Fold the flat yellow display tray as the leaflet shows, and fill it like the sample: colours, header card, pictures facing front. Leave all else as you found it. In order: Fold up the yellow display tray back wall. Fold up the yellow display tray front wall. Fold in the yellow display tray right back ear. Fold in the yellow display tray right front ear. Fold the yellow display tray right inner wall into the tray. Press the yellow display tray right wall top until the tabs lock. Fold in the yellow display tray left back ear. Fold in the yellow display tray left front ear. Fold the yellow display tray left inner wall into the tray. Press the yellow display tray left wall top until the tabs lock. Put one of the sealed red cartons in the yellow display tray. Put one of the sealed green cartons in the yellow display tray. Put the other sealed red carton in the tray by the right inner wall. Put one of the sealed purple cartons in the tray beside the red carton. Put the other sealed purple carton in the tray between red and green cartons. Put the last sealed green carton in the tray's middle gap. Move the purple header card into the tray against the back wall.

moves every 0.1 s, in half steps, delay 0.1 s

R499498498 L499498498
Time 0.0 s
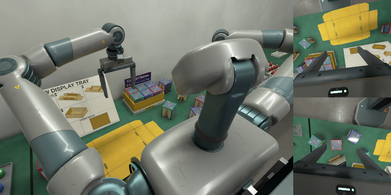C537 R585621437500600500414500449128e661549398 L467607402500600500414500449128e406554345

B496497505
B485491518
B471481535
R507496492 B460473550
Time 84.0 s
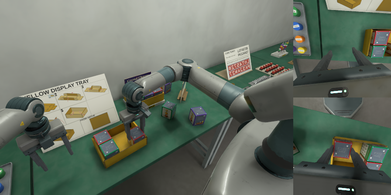C537 R486656377500600500418500443067e551592431 L413640333500600501572500569085e413563248

hold
hold
R503494499
R503474499
R506452506
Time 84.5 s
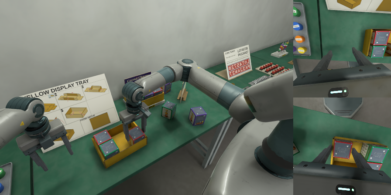C537 R486656377500600500418500443083e551592431 L413640333500600501572500569085e413563248

R515440534
R530444570500498500500
R543460607
R555478630498496499500
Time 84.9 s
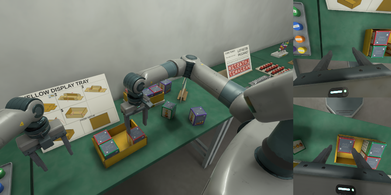C537 R488647384500600500418500442083e554587433 L413640333500600501572499569085e413563248

R560488642500496500500
R560492646500496500503
R558490645500496500500
R560492646500496500500
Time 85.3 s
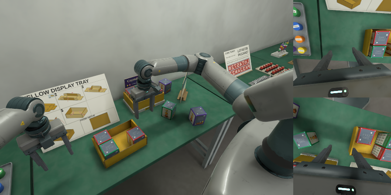C537 R497645407500600499420499440086e573587440 L413640333500600501572500569085e413563248

R560492646503496499500
R560492646503496499500
R560490646503496499500e569494507
R558490645502496501500e562494505
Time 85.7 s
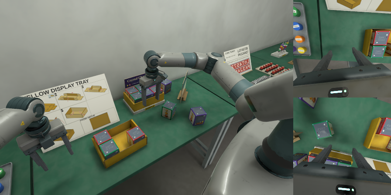C537 R507644432500600499421500438086e589588443 L413640333500600501572500569085e413563248

R560492646502496501500e554492503
R559496644502496501500
R560498646503496499500
R558498645503496499500
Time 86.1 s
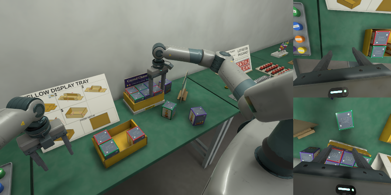C537 R517643457500600499423499436086e599587444 L414640333500600500572500569085e413563248

R558496645503496499500
R558498645502496501500
R558498645502496501500
R555498639503496499500
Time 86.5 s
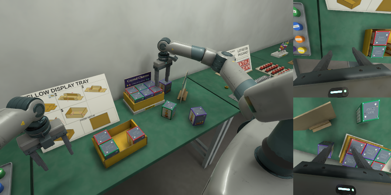C537 R527643481500600499424499435086e602587444 L414640333500600500572500569085e413563248

R543498607
R526498568
R513498530
hold
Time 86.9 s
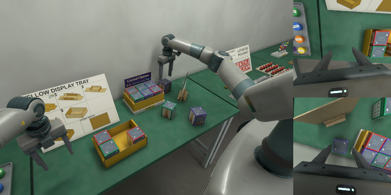C537 R534644499500600499425499433086e597586443 L414640333500600500572500569085e413563248

R500496500
hold
hold
hold
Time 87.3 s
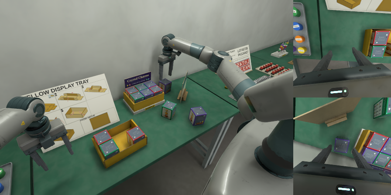C537 R534643500500600500425500433086e597586443 L414640333500600500572500569085e413563248

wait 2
R498498495
hold
R498498495
hold
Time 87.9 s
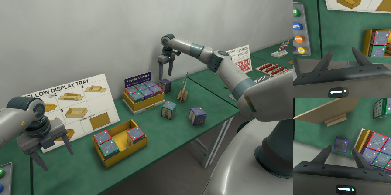C537 R533643499500600500425500433086e597586443 L414640333500600500572500569085e413563248

hold
R504512500500502500500
R505528503501504503497
R507546504
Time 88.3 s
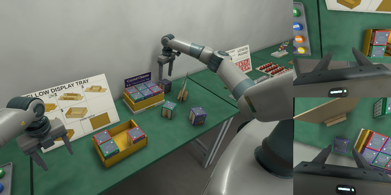C537 R533644499500600500425500434086e597586443 L414640333500600500572500569085e413563248

R503554502502504501497
R503552499500502500500
R502544497500500500497
R502528497
